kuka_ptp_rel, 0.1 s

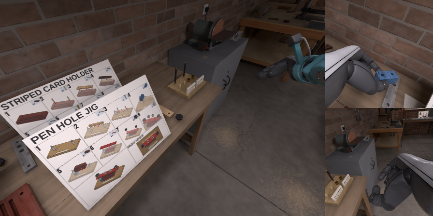R joints 51 63 -32 117 40 -75 105, 561 -331 1174, 54 45 -71, 64 -77 0, 7, tips 17 31 107, 18 63 108, 6 43 74. L joints -29 6 45 135 8 -49 92, 301 540 1011, 85 5 -52, 5 -100 0, 9, tips 15 -30 124, 15 -63 125, 7 -45 62. Torso joints 382. Base. Head 0 45. Camera 126 0 1441, 71 0 -70, 0 -100 0

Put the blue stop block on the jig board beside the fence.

R: PTP_REL {A1 -0.08, A2 0.10, A3 0.06, A4 0.00, A5 0.06, A6 0.11, A7 0.00}
L: PTP_REL {A1 -0.02, A2 -0.06, A3 -0.02, A4 0.11, A5 -0.05, A6 -0.03, A7 0.00}
L: GRIP(0.0)
SET_base({forward 1.1, left 0.5, turn_left 1.40})
